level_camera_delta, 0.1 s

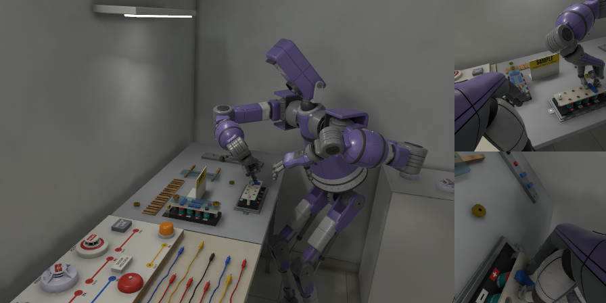R 150 689 1516, 35 94 -6, 26 -3 96, 10, tips 14 29 125, 15 64 126, 7 45 67, -10 42 60. L 258 520 1205, 11 91 41, 97 0 -25, 96, tips 15 12 123, 21 -106 124, 4 -106 125, -13 -107 122. Base. Camera 1582, 2 35 94, 100 -5 0

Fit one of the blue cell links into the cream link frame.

R500500500500500500504t501497500i500501500m499500502r500499505 L500500500 B500500500
